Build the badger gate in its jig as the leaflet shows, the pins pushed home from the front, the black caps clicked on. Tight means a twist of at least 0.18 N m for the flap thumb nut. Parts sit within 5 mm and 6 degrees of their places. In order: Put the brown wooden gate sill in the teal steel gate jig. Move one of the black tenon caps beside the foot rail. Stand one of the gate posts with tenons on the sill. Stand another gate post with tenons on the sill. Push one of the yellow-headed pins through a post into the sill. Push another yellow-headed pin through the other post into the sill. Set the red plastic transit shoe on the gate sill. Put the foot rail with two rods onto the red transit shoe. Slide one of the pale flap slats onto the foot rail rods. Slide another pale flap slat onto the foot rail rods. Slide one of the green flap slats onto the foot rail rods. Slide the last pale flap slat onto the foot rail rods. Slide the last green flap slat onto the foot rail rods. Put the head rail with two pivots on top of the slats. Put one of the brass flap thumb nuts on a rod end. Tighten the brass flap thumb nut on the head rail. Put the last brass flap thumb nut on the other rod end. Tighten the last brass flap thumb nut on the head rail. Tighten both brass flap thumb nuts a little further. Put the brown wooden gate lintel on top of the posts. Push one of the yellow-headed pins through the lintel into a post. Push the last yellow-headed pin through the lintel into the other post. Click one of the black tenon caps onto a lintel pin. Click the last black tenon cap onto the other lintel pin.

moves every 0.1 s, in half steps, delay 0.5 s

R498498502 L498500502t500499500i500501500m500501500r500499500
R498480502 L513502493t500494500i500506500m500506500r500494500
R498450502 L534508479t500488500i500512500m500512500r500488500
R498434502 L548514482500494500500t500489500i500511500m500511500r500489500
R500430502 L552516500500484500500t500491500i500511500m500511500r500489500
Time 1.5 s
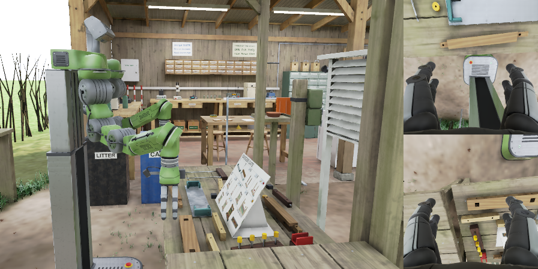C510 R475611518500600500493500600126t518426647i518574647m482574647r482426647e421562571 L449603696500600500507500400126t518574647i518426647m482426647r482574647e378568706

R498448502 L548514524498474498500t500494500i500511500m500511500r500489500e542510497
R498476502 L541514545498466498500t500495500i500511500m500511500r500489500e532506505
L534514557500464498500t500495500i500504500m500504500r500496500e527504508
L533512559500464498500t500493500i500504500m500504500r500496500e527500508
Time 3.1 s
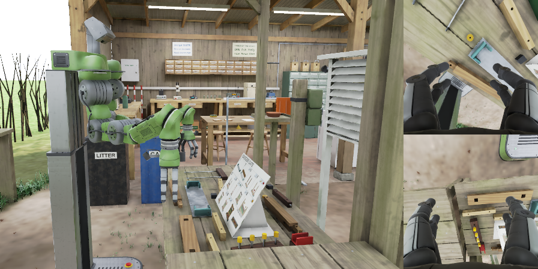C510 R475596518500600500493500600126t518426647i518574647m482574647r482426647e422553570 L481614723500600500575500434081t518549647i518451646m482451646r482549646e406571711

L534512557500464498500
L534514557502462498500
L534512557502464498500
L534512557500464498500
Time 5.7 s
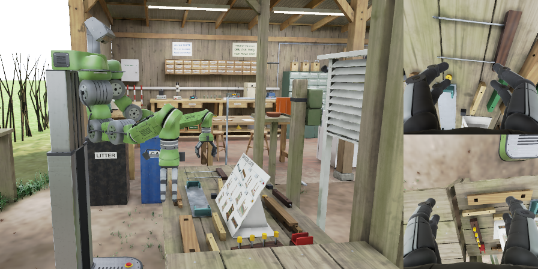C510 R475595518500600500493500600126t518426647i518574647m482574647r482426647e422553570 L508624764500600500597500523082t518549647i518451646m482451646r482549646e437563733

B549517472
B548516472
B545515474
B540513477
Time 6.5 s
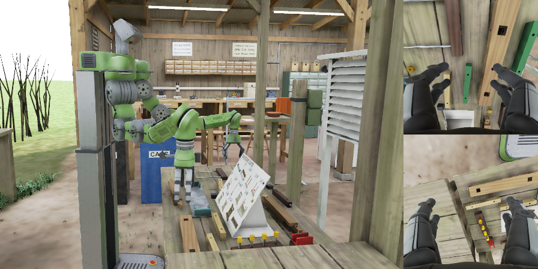C510 R489595516500600500506500600126t518426647i518574647m482574647r482426647e442553575 L555625756500600500600500510082t518549647i518451646m482451646r482549646e477563735

hold
hold
hold
hold
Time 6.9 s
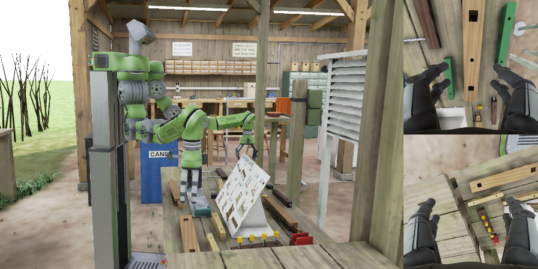C510 R494596515499600500512500599126t518426647i518574647m482574647r482426647e451553576 L573625751500600500600500504082t518549647i518451646m482451646r482549646e496563733

hold
hold
hold
hold
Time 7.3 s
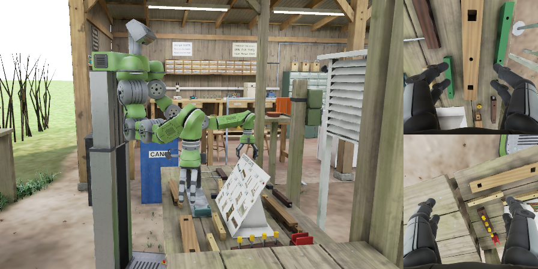C510 R493595515500600500512500599126t518426647i518574647m482574647r482426647e452553576 L573624750500600500600500504082t518549647i518451646m482451646r482549646e498564733

hold
R498500500 L498500500
R500512502e504512500 L500512500e504510500
R500528502e502530500 L498530500e502528500
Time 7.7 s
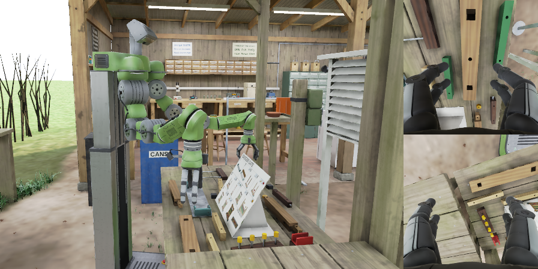C510 R494595515499600500512500599126t518426647i518574647m482574647r482426647e452553576 L574624750500600500600500504082t518549647i518451646m482451646r482549646e498563733

R498542502e502542500 L498542500e502538500
R498548502e502548500 L498548502e502542500
R498550502e502548500 L498548502e502544500
R498542502e502544500 L496542500e502542500
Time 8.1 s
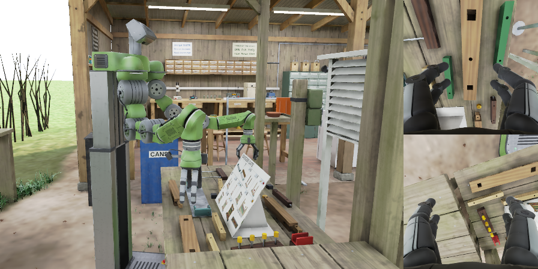C510 R494596515500600500512500599126t518426647i518574647m482574647r482426647e452553576 L574624750500600500600500504082t518549647i518451646m482451646r482549646e498563733

R498528500e502534498 L498528500e502536500
Re502516498 Le506522499
hold
hold
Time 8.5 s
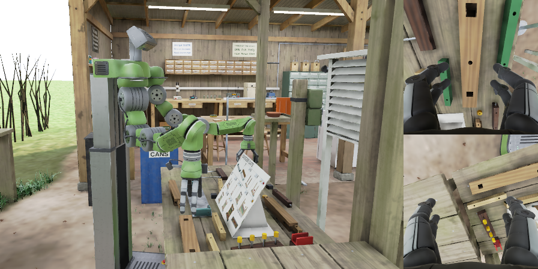C510 R494606515500600500512500599126t518426647i518574647m482574647r482426647e452562576 L574635750500600500600500504082t518549647i518451646m482451646r482549646e498571733

hold
hold
R498500502 L498512500
L496528500
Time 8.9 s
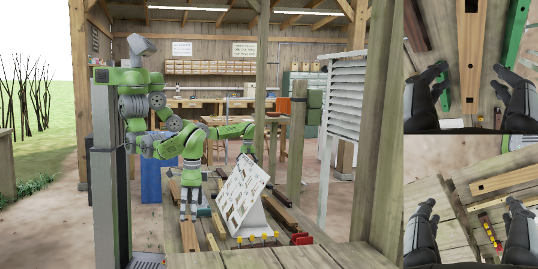C510 R494611515500600500512500599126t518426647i518574647m482574647r482426647e452569576 L574640750500600500600500504082t518549647i518451646m482451646r482549646e498579733

L496542498
L498550498
L498554500500498498500
L496550502
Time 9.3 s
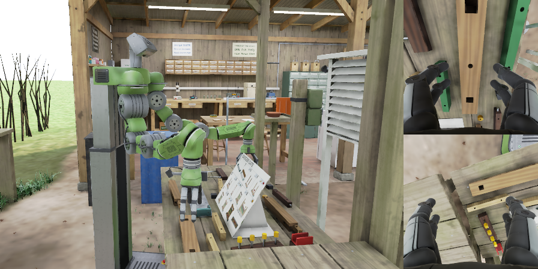C510 R494611515500600500512500599126t518426647i518574647m482574647r482426647e452569576 L574640750500600500600500504082t518549647i518451646m482451646r482549646e498579733

L496536502
L498520500
hold
L498502500
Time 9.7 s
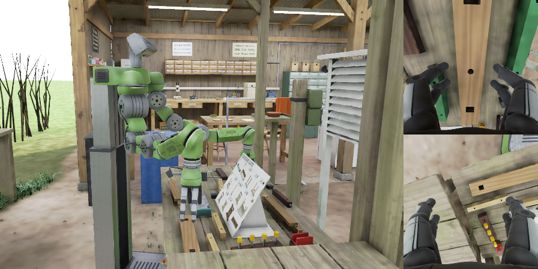C510 R494611515500600500512500599126t518426647i518574647m482574647r482426647e452569576 L573650750500600500600500504082t518549647i518451646m482451646r482549646e498581733

hold
hold
Lt500496500i500503500m500503500r500497500
Lt500494500i500505500m500505500r500495500
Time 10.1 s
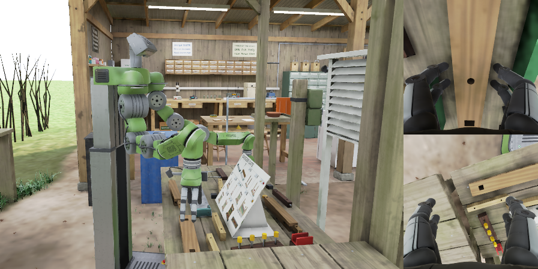C510 R494611515500600500512500599126t518426647i518574647m482574647r482426647e452569576 L573657750500600500600500505082t518549647i518451646m482451646r482549646e498582733

Li500505500m500505500r500494500
Lt500498500i500505500m500505500r500495500
Lt500498500i500505500m500505500r500495500
Lt500497500i500505500m500505500r500495500
Lt500496500i500505500m500505500r500495500
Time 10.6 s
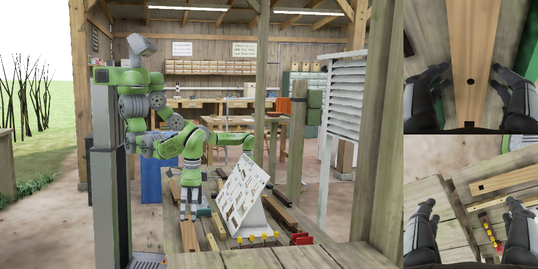C510 R494611515500600500512500599126t518426647i518574647m482574647r482426647e452569576 L573657750501600500600499505079t518547647i518452646m482452646r482548646e498583733

Lt500495500i500505500m500505500r500495500
Lt500495500i500505500m500505500r500495500
Lt500495500i500505500m500505500r500495500
Lt500495500i500505500m500505500r500495500
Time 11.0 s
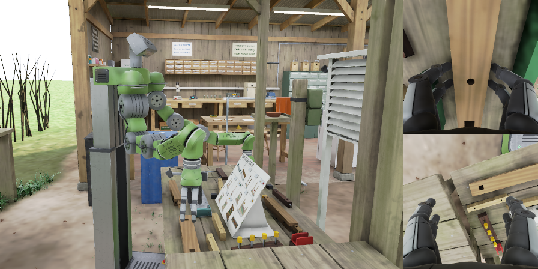C510 R494611515500600500512500599126t518426647i518574647m482574647r482426647e452569576 L573657750501600500600499505068t518543647i518458646m482458646r482541646e498583733

Lt500499500i500501500m500501500r500499500
Lt500480495i500528492m500528492r500471492
Lt500461484i500553474m500553474r500447474
L498496500t500450472i500564455m500564455r500436455
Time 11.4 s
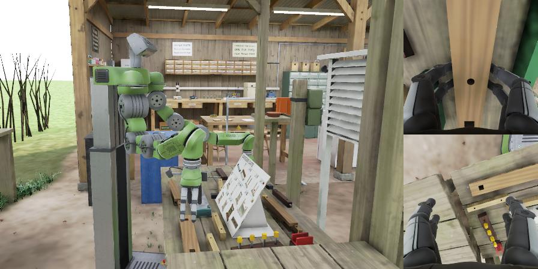C510 R494611515500600500512500599126t518426647i518574647m482574647r482426647e452569576 L573657750501600500600499505057t518537647i518464646m482464646r482536646e498583733

L498488500
L498476500t500452473i500563456m500563456r500437456
L500452502r500438457
L494438499
L470434485500502500500
L444446470
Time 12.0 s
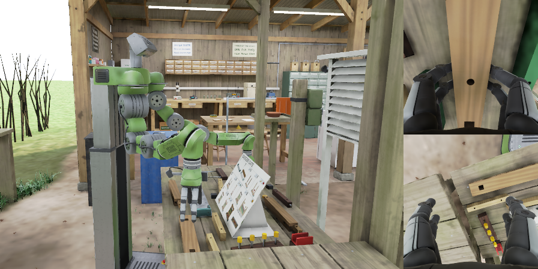C510 R494611515500600500512500599126t518426647i518574647m482574647r482426647e452569576 L573657750500600500600500505050t518533646i518466646m482466646r482533646e498583733

L425458458
L414468453498502502500
L408474450496502502500
L408476452
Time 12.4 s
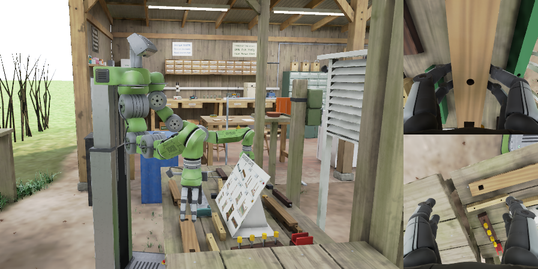C510 R494611515500600500512500599126t518426647i518574647m482574647r482426647e452569576 L572648750501600500600499505050t518532646i518466646m482466646r482533645e497583733

L410480452498502502500
L410482450
L409482448498502502500
L411484444
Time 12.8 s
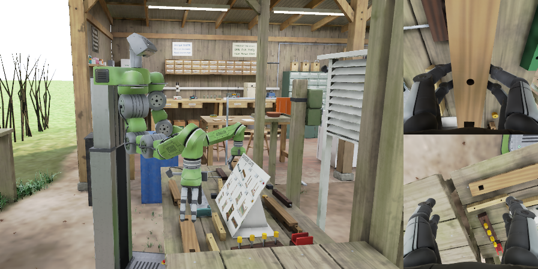C510 R494611515500600500512500599126t518426647i518574647m482574647r482426647e452569576 L556641741501600499600499503050t518532646i518466646m482466646r482533645e482591728

L418488437498500502500
L427492428
L438498418498496502500
L446504412500494502500
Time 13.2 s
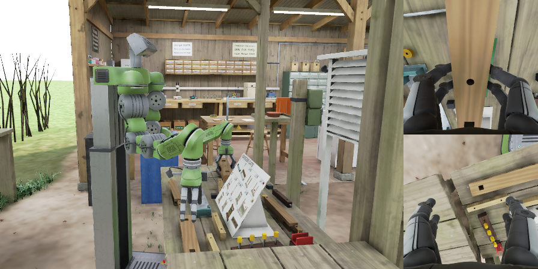C510 R494611515500600500512500599126t518426647i518574647m482574647r482426647e452569576 L536637730501600498600499503050t518532646i518466646m482466646r482533645e464596723

L451506409502494502500
L455506407500494502500
L455508407500494500500
L455510407502494500500
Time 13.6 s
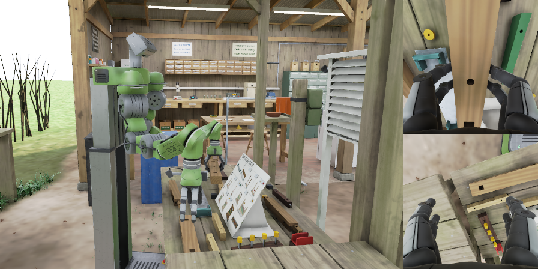C510 R494611515500600500512500599126t518426647i518574647m482574647r482426647e452569576 L519635716501600498600499503050t518532646i518466646m482466646r482533645e447597719

L457514406500494500500
L459516408498494500500
L463520420498494500500
L466522433498494500500
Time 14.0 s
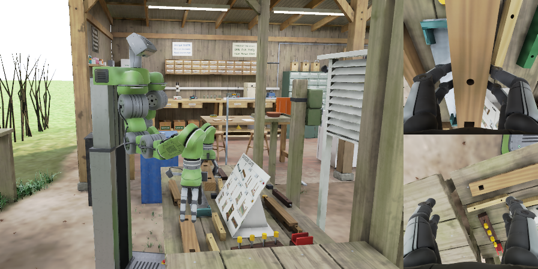C510 R494611515500600500512500599126t518426647i518574647m482574647r482426647e452569576 L509637696500600500600500508050t518532646i518466646m482466646r482533645e439600717

L480514462
L493502489
hold
hold
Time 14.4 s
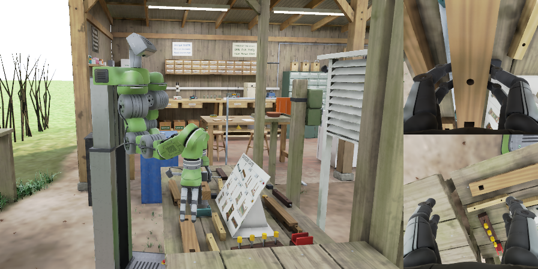C510 R494611515500600500512500599126t518426647i518574647m482574647r482426647e452569576 L499641676501600501599499512050t518532646i518466646m482466646r482533645e438604716

hold
L500502500
L502508502
L502512502
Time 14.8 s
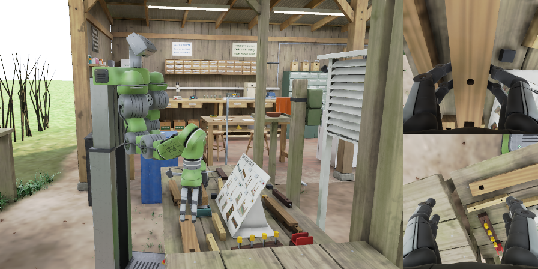C510 R494611515500600500512500599126t518426647i518574647m482574647r482426647e452569576 L496644669501600501599499515050t518532646i518466646m482466646r482533645e439607715

L500512502e500502502
L498510502e498500502
L496508502e498500502
hold
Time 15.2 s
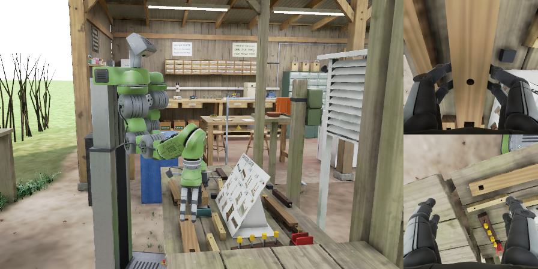C510 R494611515500600500512500599126t518426647i518574647m482574647r482426647e452569576 L496645669501600500599499515050t518532646i518466646m482466646r482533645e439607715

hold
hold
hold
L498504502
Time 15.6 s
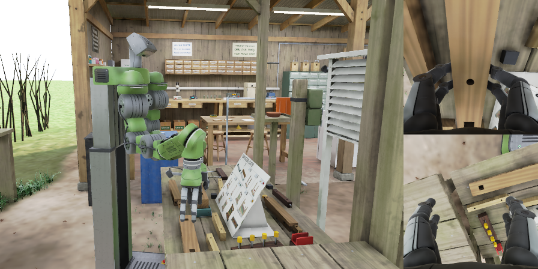C510 R494611515500600500512500599126t518426647i518574647m482574647r482426647e452569576 L496648669501600500599499514050t518532646i518466646m482466646r482532645e439608715

L498516502
L498522500
L498522500
L500516502
L498510502
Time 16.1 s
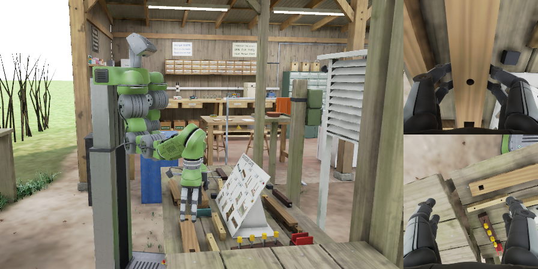C510 R494611515500600500512500599126t518426647i518574647m482574647r482426647e452569576 L496649669501600500599499514050t518532646i518466646m482466646r482532645e438608715

hold
hold
hold
L498504502500500500500t500462484i500554472m500554472r500448473
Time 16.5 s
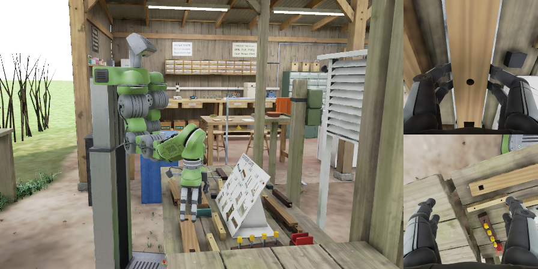C510 R494611515500600500512500599126t518426647i518574647m482574647r482426647e452569576 L496654669501600500599499514050t518532646i518466646m482466646r482532645e438610716

Lt500486497i500521495m500521495r500479495
Lt500501500i500500501m500500501r500500501
Lt500501500i500499500m500499500r500501500
Lt500501500i500499500m500499500r500501500
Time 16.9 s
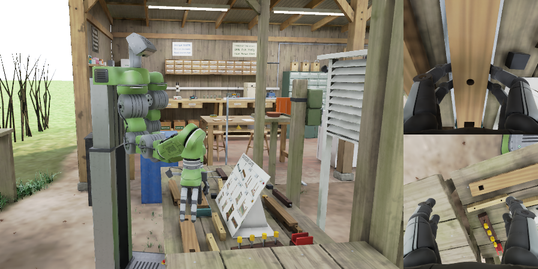C510 R494611515500600500512500599126t518426647i518574647m482574647r482426647e452569576 L496655669500600500599500514050t518532646i518466646m482466646r482532645e438611716

Lt500501500i500499500m500499500r500501500
Lt500505500i500496500m500496500r500505500
Lt500509500i500492500m500492500r500509500
Li500494500m500494500
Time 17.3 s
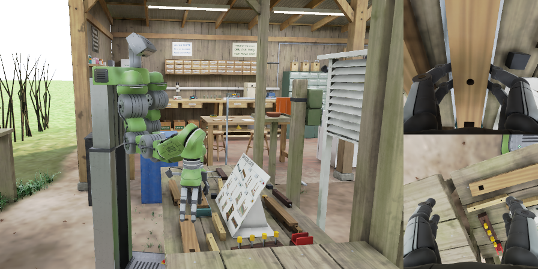C510 R494611515500600500512500599126t518426647i518574647m482574647r482426647e452569576 L497655669500600500599500514053t518534646i518465646m482465646r482534646e438611716

Lt500504500r500504500
L498496502
L498486500
L500470500
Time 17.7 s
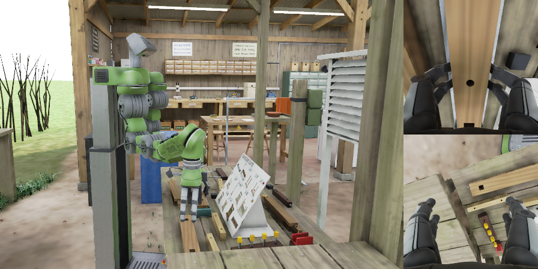C510 R494611515500600500512500599126t518426647i518574647m482574647r482426647e452569576 L497656669500600500599500514059t518537646i518462646m482462646r482536646e438611716

L500446502
L500432502500498500500
L511444507500488500500
L521466512500478500500
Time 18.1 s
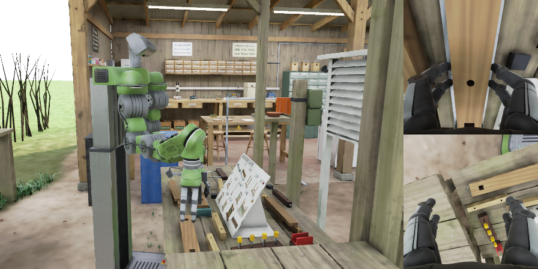C510 R494611515500600500512500599126t518426647i518574647m482574647r482426647e452569576 L496656669500600500599500514071t518544646i518456646m482456646r482543646e438611716

L530488517500472502500
L536500518500468502500
L538504520500464500500
L537504520500464498500
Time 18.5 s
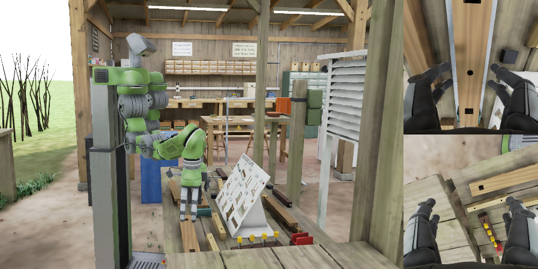C510 R494611515500600500512500599126t518426647i518574647m482574647r482426647e452569576 L497645669501600500599499515071t518544646i518456646m482456646r482543646e439607715

L536504518500466498500
L536504518500466500500
L537506520500464500500
L537506520500466500500
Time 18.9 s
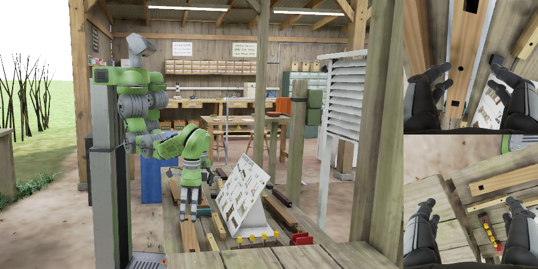C510 R494611515500600500512500599126t518426647i518574647m482574647r482426647e452569576 L503642671500600500594500535071t518544646i518456646m482456646r482543646e443605712

L530504517500472498500
L522502514500478498500
L511498507500486500500
L502498504500496500500
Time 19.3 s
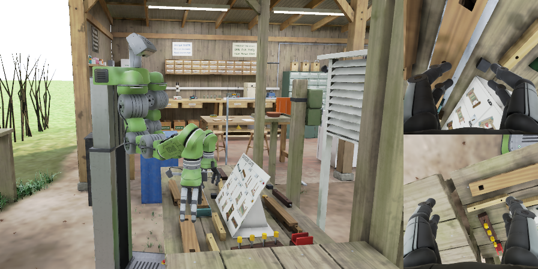C510 R494611515500600500512500599126t518426647i518574647m482574647r482426647e452569576 L512643675500600500581500558071t518544646i518456646m482456646r482543646e449606711

hold
hold
Lt500497500i500503500m500503500r500497500
Lt500491500i500509500m500509500r500491500
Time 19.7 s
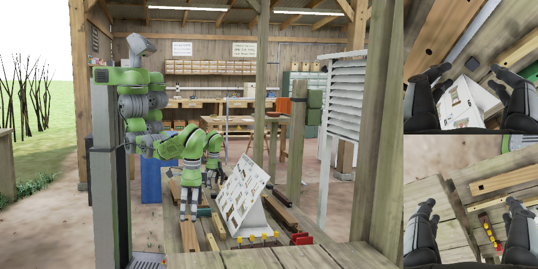C510 R494611515500600500512500599126t518426647i518574647m482574647r482426647e452569576 L519644678500600500566500575071t518544646i518456646m482456646r482543646e453607710

Lt500487500i500512500m500512500r500488500
Lt500488500i500512500m500512500r500488500
Lt500500501i500502500m500502500r500499500
Lt500487497i500520495m500520495r500480495
Lt500498500i500502500m500502500r500498500
